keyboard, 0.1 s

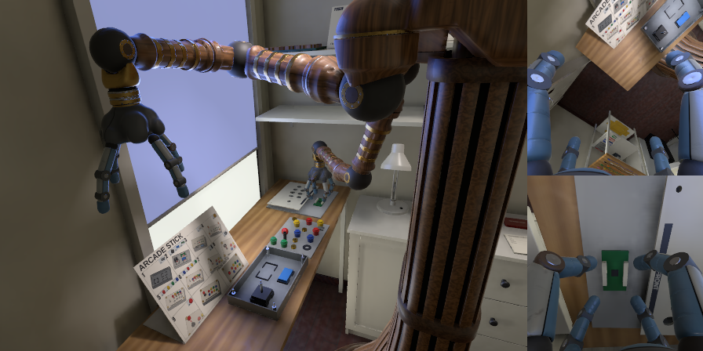R 265 814 1573, 0 100 0, -28 0 96, 84, tips 0 -52 179, 52 0 179, 0 52 179, -52 0 179. L -289 272 637, 0 100 0, 47 0 88, 195, tips 0 110 179, 110 0 179, 0 -110 179, -110 0 179. Base. Camera 1722, -3 39 92, 100 7 0

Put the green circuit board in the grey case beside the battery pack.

R> f7 x1
